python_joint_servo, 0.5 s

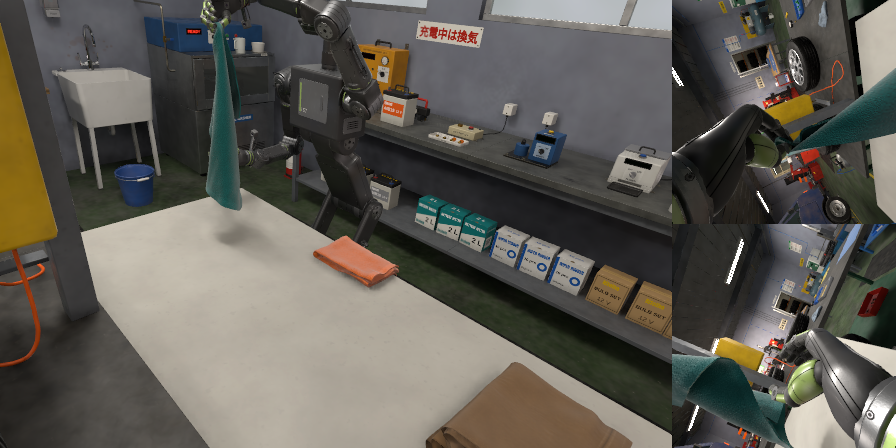R joints -18 11 -19 117 56 18 48, 434 -113 1024, 65 67 36, 72 -70 0, 46, tips 15 16 124, 21 77 125, 4 78 126, -12 79 122, -27 81 110. L joints 145 1 -101 71 78 -92 3, 513 29 1448, 46 77 -44, -84 54 7, 0, tips 15 -47 122, 21 -55 125, 4 -55 124, -12 -50 122, -27 -52 109. Torso joints 474. Base. Camera 1216 1193 1549, -65 -59 -47, -70 71 8
right.servo_j([-0.314, 0.184, -0.325, 2.038, 0.977, 0.308, 0.833])
right.gripper.move(0.046)
right.move_thumb(0.015, 0.016, 0.124)
right.move_index(0.021, 0.077, 0.125)
right.move_middle(0.004, 0.078, 0.126)
right.move_ring(-0.012, 0.079, 0.122)
right.move_little(-0.027, 0.081, 0.110)
left.servo_j([2.524, 0.019, -1.763, 1.239, 1.357, -1.601, 0.059])
left.gripper.move(0.000)
left.move_thumb(0.015, -0.047, 0.122)
left.move_index(0.021, -0.055, 0.125)
left.move_middle(0.004, -0.055, 0.124)
left.move_ring(-0.012, -0.050, 0.122)
left.move_little(-0.027, -0.052, 0.109)
torso.move(0.474)
base.move(0.000, 0.000, 0.000)

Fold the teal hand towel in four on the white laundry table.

right.servo_j([-0.229, 0.048, -0.475, 1.780, 0.848, 0.611, 0.848])
right.move_index(0.021, 0.078, 0.125)
left.servo_j([2.491, -0.091, -1.762, 1.035, 1.324, -1.651, 0.004])
left.move_thumb(0.021, -0.081, 0.099)
left.move_index(0.020, -0.032, 0.113)
left.move_middle(0.004, -0.046, 0.119)
left.move_ring(-0.012, -0.051, 0.122)
